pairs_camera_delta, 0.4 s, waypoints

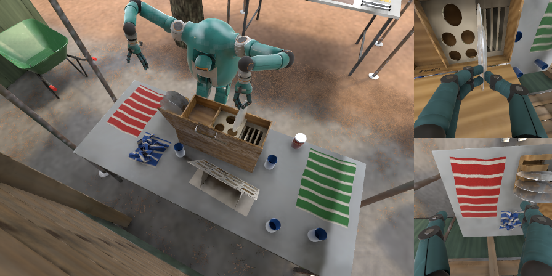R -475 -503 1470, -5 63 77, 90 36 -23, 126, tips 0 -75 146, 12 74 147, -12 74 147. L 188 -172 1165, 3 74 67, 83 36 -43, 0, tips 0 9 145, 12 -6 146, -12 -6 146. Base. Camera 1382, -3 -49 -87

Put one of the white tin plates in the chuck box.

R: position x=+0 y=+0 z=+0 | L: position x=+104 y=+57 z=-15 rotation rx=-0.7 ry=-2.7 rz=-5.8 thumb thumb_x=+0 thumb_y=-25 thumb_z=-14 index index_x=+0 index_y=+21 index_z=-11 middle middle_x=+0 middle_y=+21 middle_z=-11
